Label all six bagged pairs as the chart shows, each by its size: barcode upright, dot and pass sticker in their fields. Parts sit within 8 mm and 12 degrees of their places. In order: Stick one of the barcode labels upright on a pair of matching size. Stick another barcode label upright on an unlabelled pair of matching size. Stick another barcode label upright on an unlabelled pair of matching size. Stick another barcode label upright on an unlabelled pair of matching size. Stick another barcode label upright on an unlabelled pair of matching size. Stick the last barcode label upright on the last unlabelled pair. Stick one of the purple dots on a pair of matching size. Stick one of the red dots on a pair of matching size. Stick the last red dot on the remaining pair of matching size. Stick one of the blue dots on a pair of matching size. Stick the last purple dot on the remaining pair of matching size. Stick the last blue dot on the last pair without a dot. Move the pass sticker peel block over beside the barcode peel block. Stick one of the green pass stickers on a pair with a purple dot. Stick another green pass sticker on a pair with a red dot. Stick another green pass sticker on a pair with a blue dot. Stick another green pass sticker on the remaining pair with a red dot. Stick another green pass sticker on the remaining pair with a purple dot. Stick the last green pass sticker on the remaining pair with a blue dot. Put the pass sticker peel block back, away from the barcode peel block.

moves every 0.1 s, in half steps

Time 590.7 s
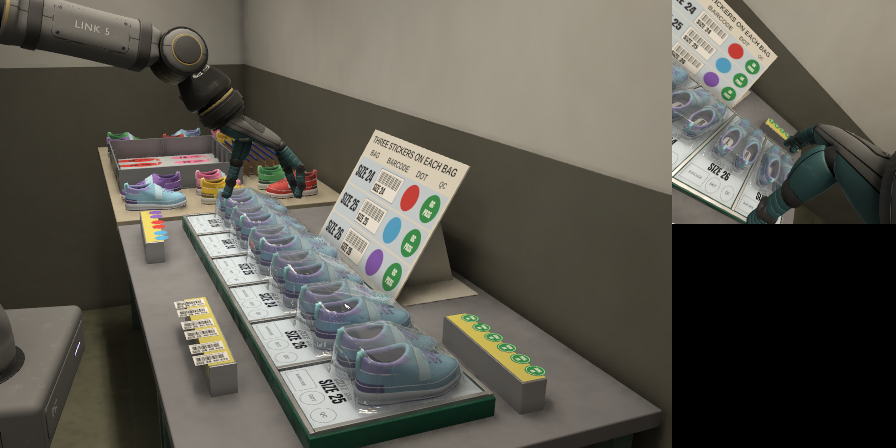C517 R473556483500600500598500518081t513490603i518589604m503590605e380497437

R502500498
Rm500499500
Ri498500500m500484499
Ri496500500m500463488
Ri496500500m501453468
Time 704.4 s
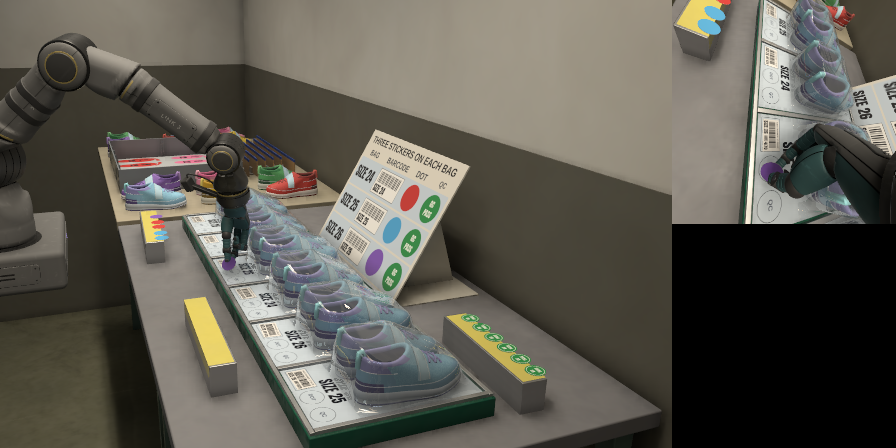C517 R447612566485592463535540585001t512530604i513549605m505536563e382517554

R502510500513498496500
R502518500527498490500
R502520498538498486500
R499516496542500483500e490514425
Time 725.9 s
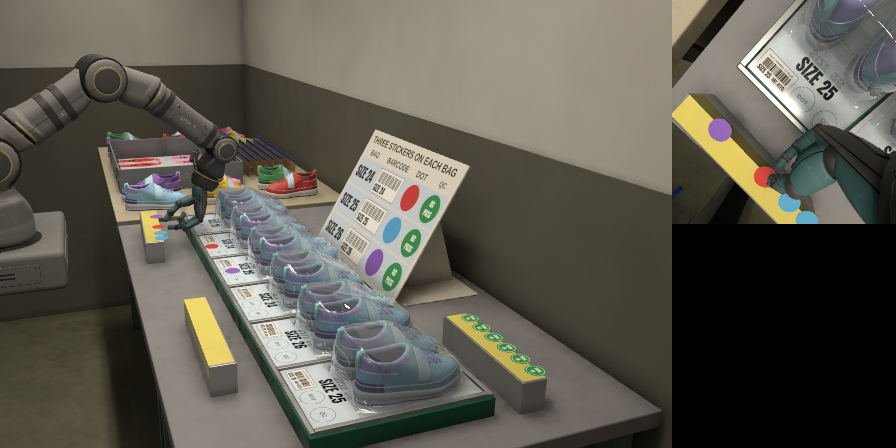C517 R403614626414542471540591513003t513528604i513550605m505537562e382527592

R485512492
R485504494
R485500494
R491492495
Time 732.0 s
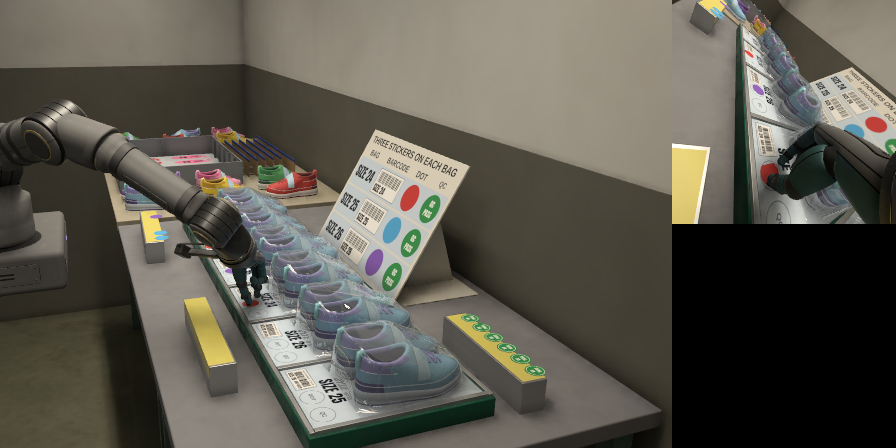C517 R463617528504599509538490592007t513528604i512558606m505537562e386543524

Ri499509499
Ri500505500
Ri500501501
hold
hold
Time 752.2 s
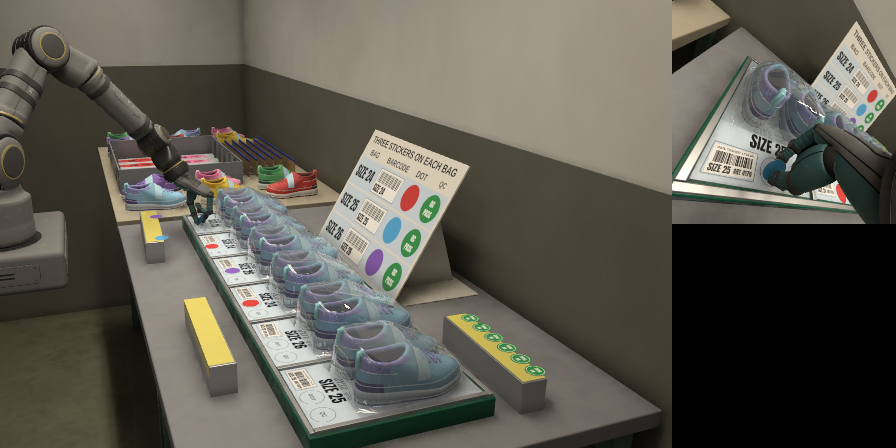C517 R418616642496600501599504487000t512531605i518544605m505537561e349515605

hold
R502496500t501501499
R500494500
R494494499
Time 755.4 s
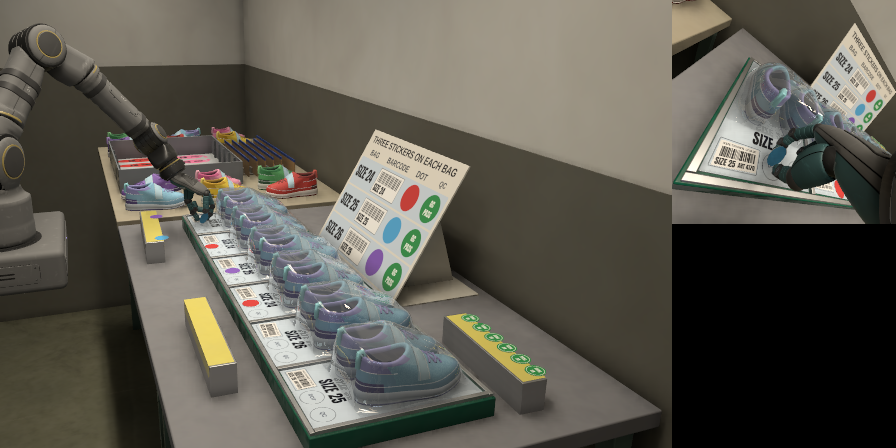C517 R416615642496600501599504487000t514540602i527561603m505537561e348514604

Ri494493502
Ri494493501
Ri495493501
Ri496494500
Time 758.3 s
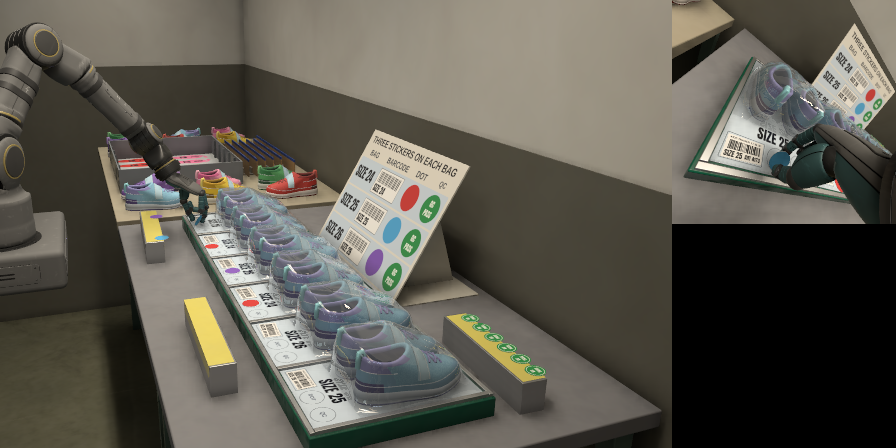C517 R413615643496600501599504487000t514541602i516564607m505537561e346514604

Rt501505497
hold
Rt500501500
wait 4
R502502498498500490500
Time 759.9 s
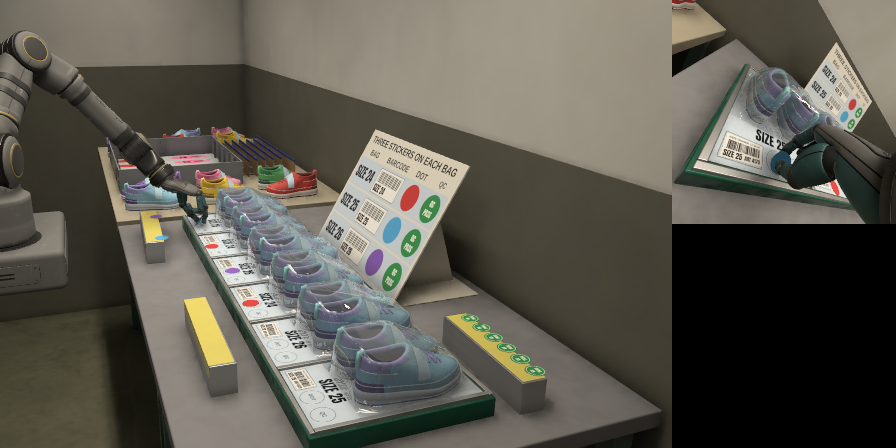C517 R414617642512599498598488487000t515546599i516563607m505537561e337519610

hold
R502502502500500498500
R500504500499500494500
R500506500501500492500
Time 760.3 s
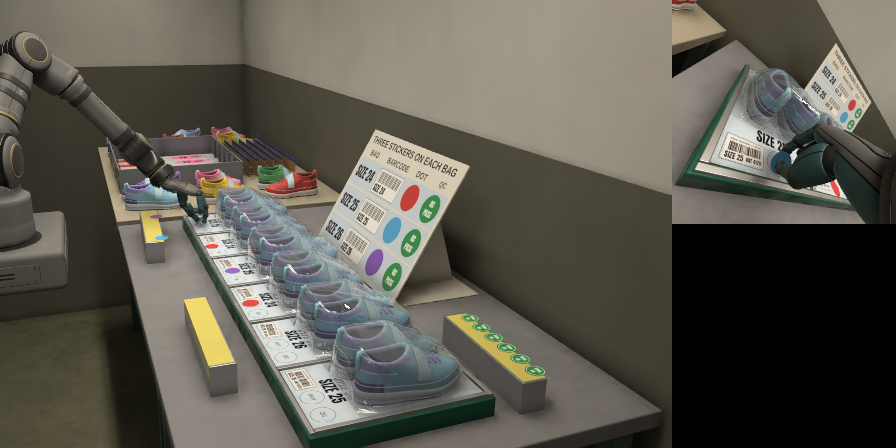C517 R414617643514599498598486487000t515546599i516564607m505537561e337519610

R500506500501500492500
R502504498
R502504498500500498500
Rt500499500
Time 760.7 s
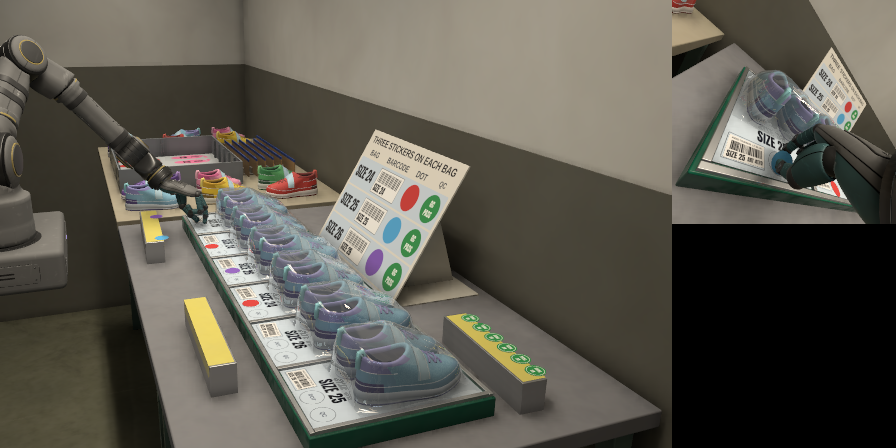C517 R414617643517598498598483487000t515546599i517565607m505537561e334521612

Rt500498501
hold
Rt500498502
R502504498499500494500
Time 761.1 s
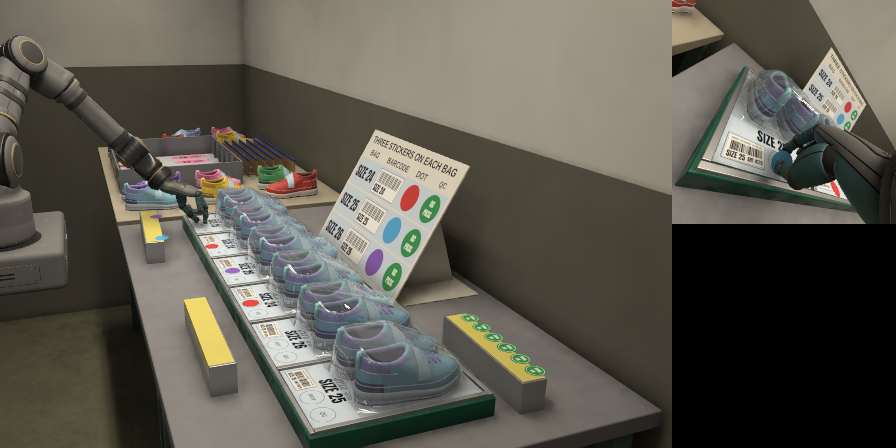C517 R414617643517598498598482487000t515546599i517565607m505537561e334521612

R502506498498500488500
R500510498497500484500
R502510498497500484500t500501499
Re484520511
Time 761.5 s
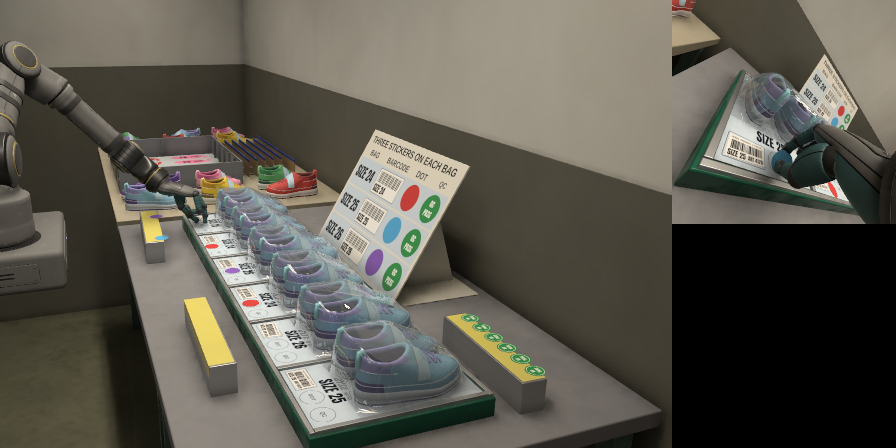C517 R414618643525597497596474488000t515546599i517566607m505537561e329525614

Rt500500499
Rt500500499
hold
Rt500501500
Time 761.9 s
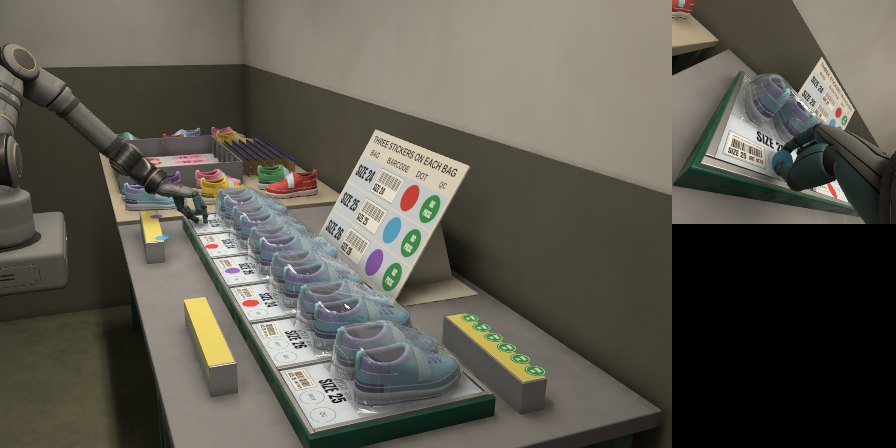C517 R414618643527596496595472488000t515545598i517566607m505537561e328526614

Rt500501501i500504500
Rt500501502i500507500
R504506499i500508500
Rt499499503
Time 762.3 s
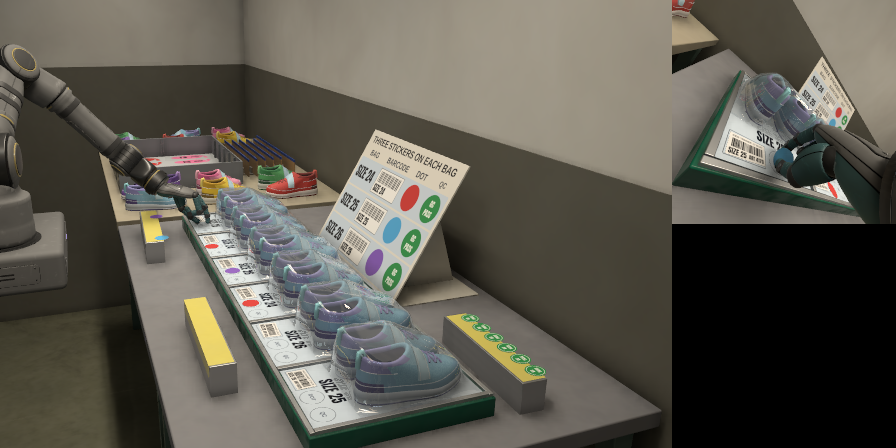C517 R414618643527596496595472488000t515547600i517574607m505537561e328526615

Ri499500500
Rt499497501i499493500
Rt499495499i499492500
Ri500494500
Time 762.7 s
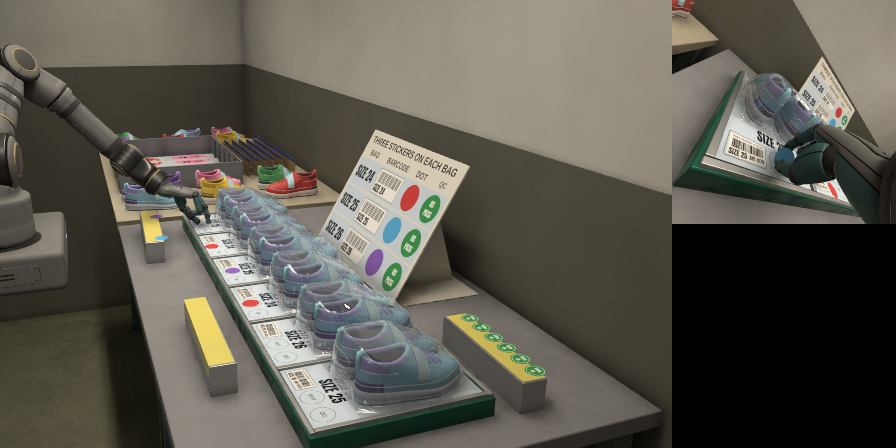C517 R414618643528596496595472487000t515546600i516572607m505537561e328526615

Ri500497500
Ri500499500
hold
hold
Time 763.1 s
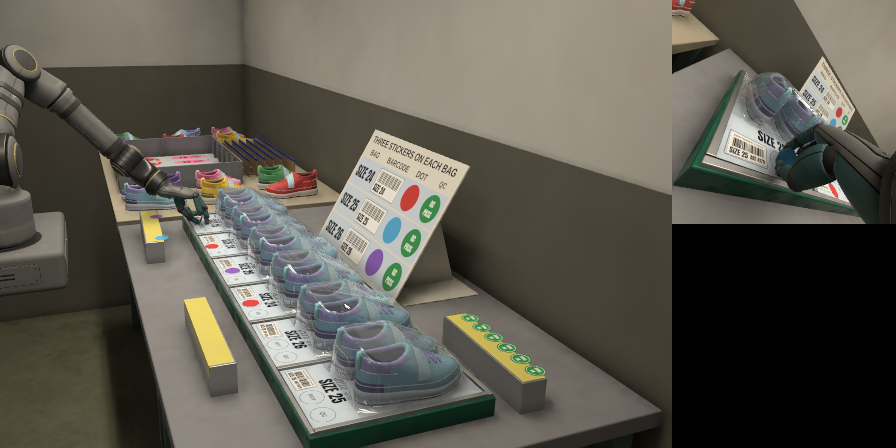C517 R414619643527596496595472488000t514545598i516568607m505537561e329526615

R502496498
R502492498
hold
hold
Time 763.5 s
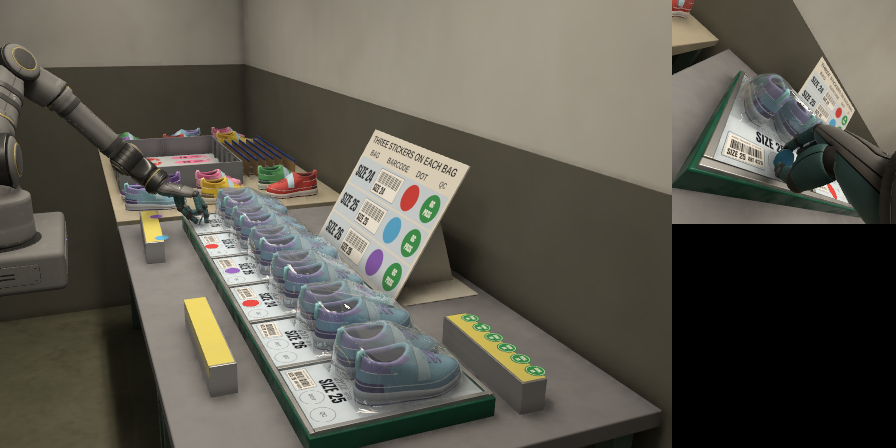C517 R414618643527596496595472488000t514543599i516568607m505537561e329526614

hold
hold
Ri502506499
Ri502507499
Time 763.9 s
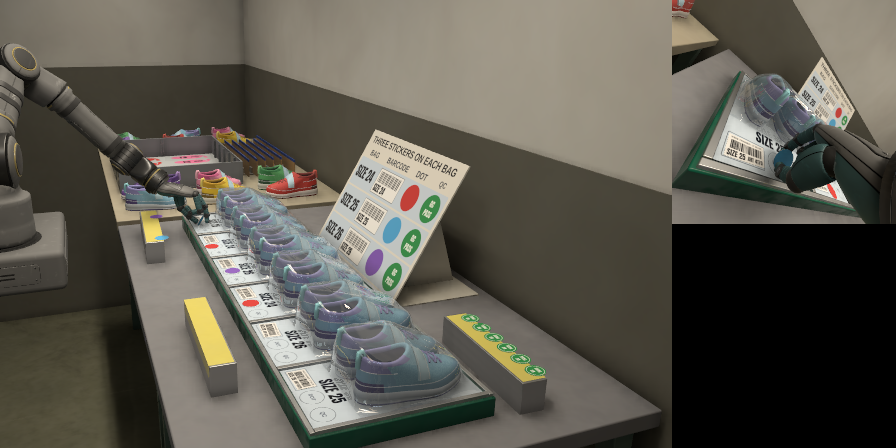C517 R414618643527596496595472488000t514543599i517571606m505537561e329526614

hold
hold
hold
hold
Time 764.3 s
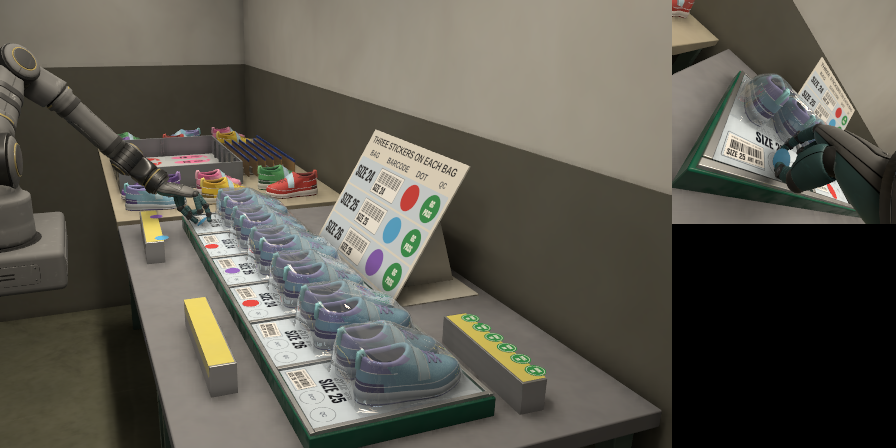C517 R414618643527596496595472488001t514543599i518575606m505537561e329526614

hold
hold
hold
R506498497499500496500
R511498494499500492500
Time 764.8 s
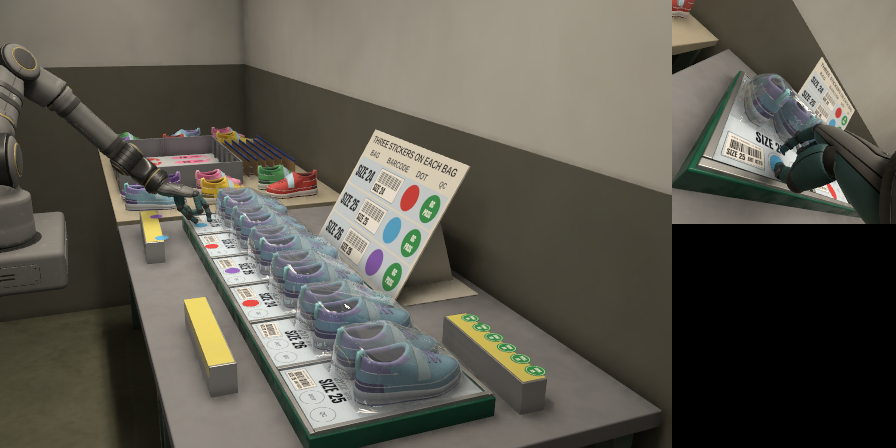C517 R415618643528596496595472488001t514543599i518575606m505537561e328526614

R515500493498500490500
R517502493500500490500
hold
R506500497499500496500
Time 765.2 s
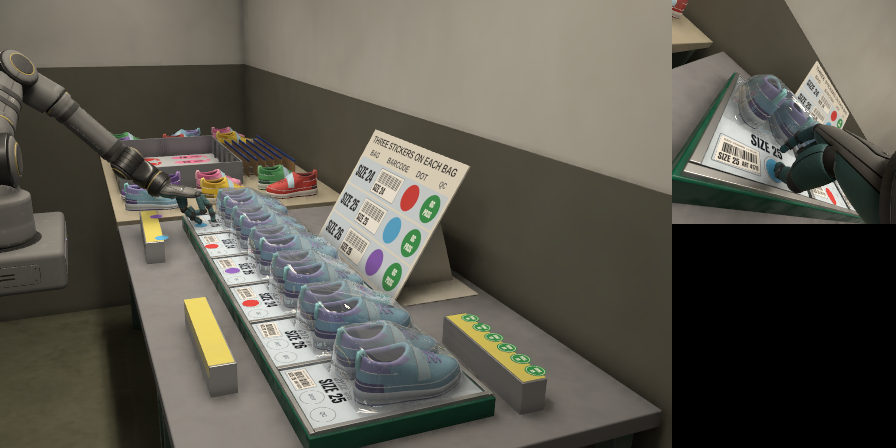C517 R417618642533594496593467488001t514543599i518575606m505537561e326529616

hold
hold
hold
R504502499
R506506499502500500500
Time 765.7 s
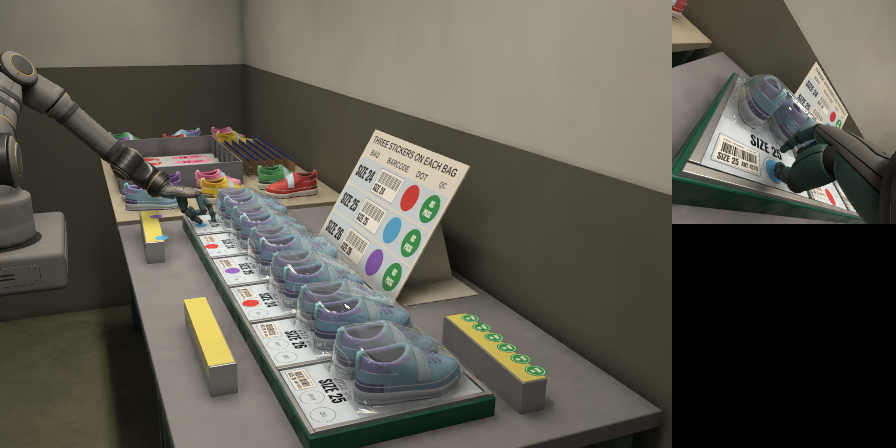C517 R417618642534594495593466488001t514543599i518575606m505537561e326530617

R506508499
R504508497
hold
R502506498
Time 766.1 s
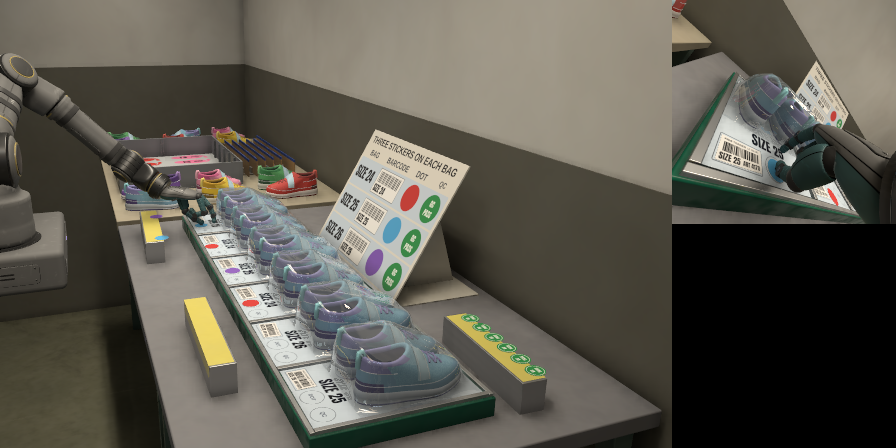C517 R418619642534594496593465488000t514545598i518575606m505537561e326531617

hold
R502504500
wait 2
R504492497501500504500
R504484497502500510500
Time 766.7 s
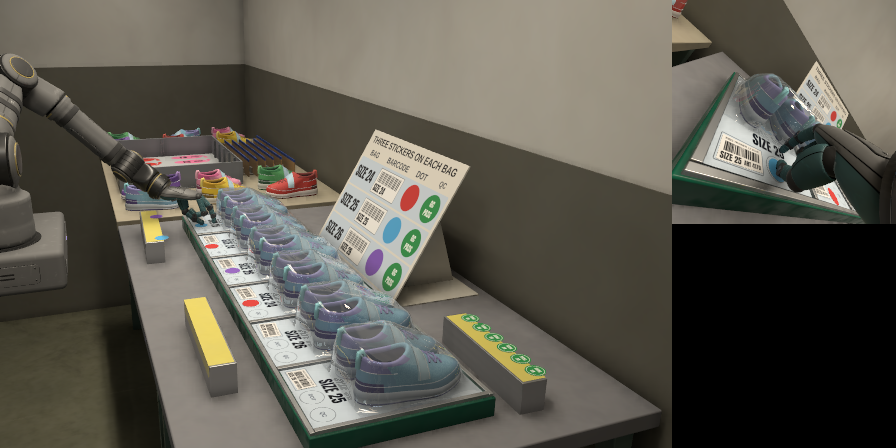C517 R418619642534594496593466488000t514545598i518575606m505537561e326531617

R506476497502500524500
R506472497503500532500
R506478499504500526500
R504486499
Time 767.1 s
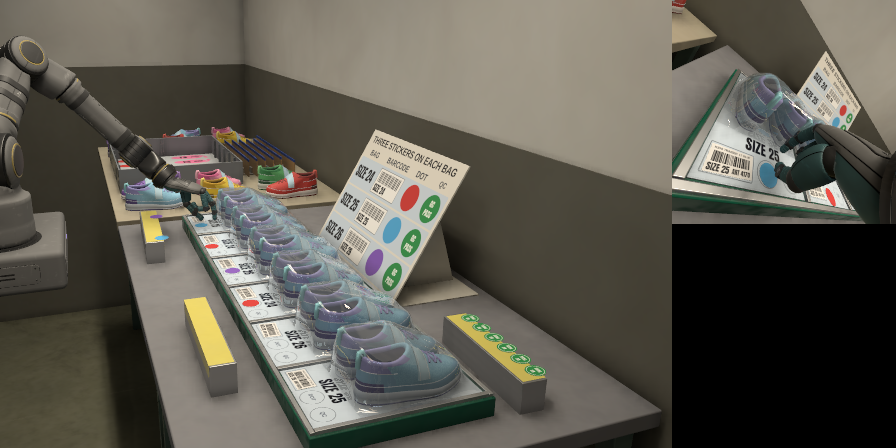C517 R418615642520598497597480487000t514543599i518575606m505537561e335521611

R502494500501500506500
hold
hold
hold
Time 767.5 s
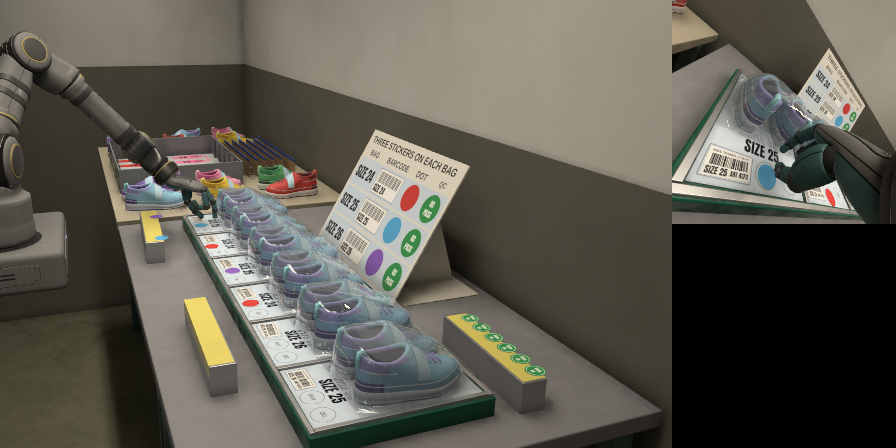C517 R418614642517598498598483487000t514543599i518575606m505537561e337519610

R502490498501494518500t499486505i495497500m500500501
R500476498502486538500i495492500
R496462501503480558500t499488504i496489500
R485454507503476570500i499489499
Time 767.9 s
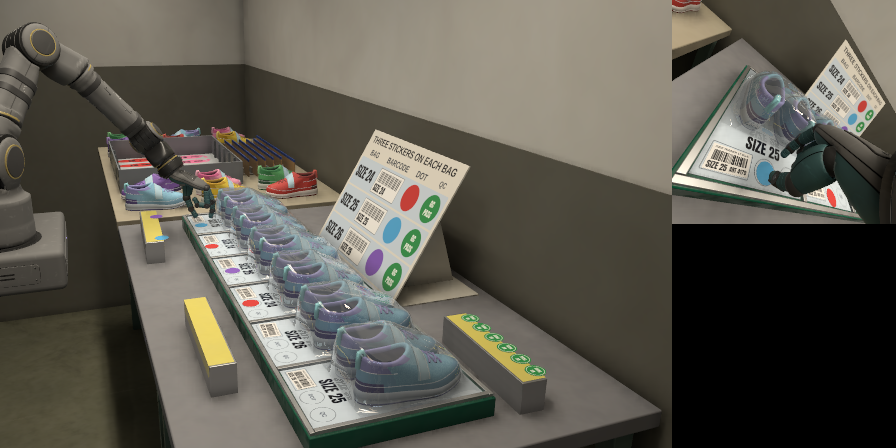C517 R417612642499600499600501493009t513530604i513568606m505537562e347513602

R470454513501472583500i500489500
R454460518499468591500i500487500
R445474521495466596500t500501500i500493500
R441490522493468596500t501509497i501492497m500500499
